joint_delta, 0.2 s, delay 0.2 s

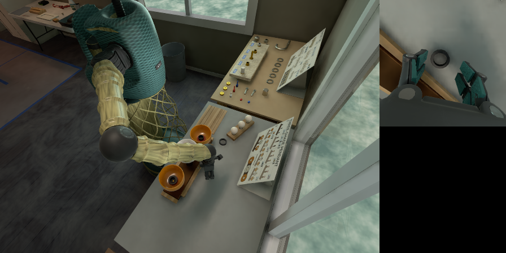R joints 101 46 35 107 -98 -42 32, 637 -323 66, 1 0 -100, 48 -88 0, 74. Torso joints 827. Base. Camera 828 -752 1144, -33 51 -80, 90 43 -10

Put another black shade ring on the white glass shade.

R458484504477472522523500 T501 B500500500
